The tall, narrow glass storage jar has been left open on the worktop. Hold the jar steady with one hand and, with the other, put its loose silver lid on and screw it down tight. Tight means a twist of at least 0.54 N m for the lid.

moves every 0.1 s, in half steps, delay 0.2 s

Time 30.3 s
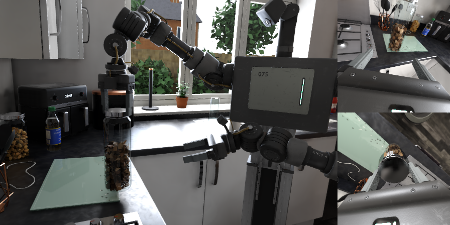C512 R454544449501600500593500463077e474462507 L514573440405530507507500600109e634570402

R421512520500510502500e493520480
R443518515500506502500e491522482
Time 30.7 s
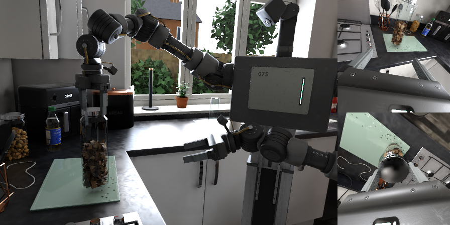C512 R434546454500600500588500453077e472466504 L514572440405530507507500600109e635570402

R500510502e496508498
R504506500e498504500
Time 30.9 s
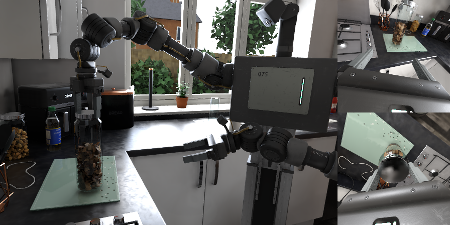C512 R430549455500600500588500452077e471468503 L514573440405530507507500600109e635570402

Re498502500
L502498500
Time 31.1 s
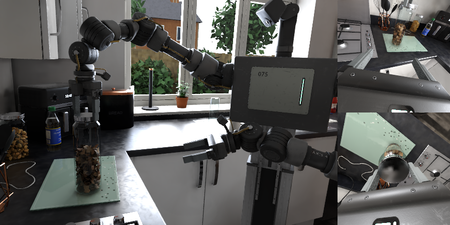C512 R429551455500600500588500452077e470470503 L514573440405530507507500600109e634570402

hold
hold
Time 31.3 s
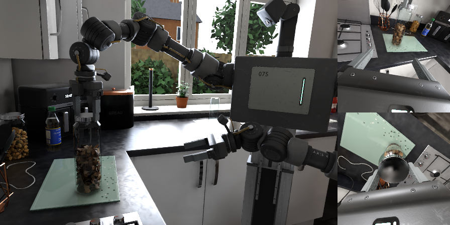C512 R430551455500600500588500453077e470470503 L514572440405530507507500600109e634570402

hold
hold
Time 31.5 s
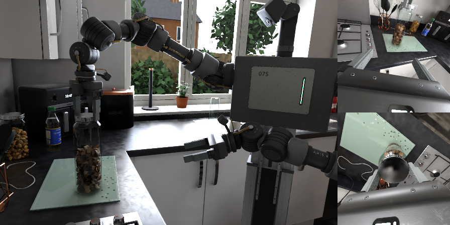C512 R430551455500600500588500452077e470470503 L514572440405530507507500600109e635570402

hold
L498500500
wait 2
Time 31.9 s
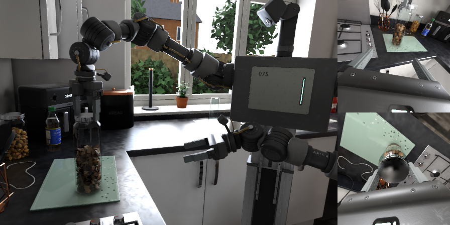C512 R430551455500600500588500452077e470470503 L514572440405530507507500600109e635570402

hold
R500494500
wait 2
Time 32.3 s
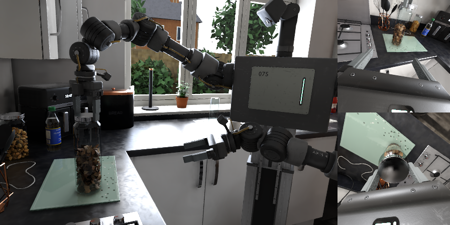C512 R430551455500600500588500452077e470470503 L514572440405530507507500600109e634570402

R502494500
R502492500
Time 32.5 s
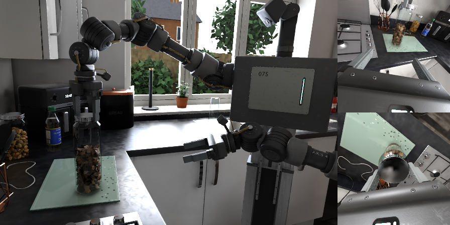C512 R430551455500600500588500452077e470470503 L514572440405530507507500600109e634570402

hold
hold
hold
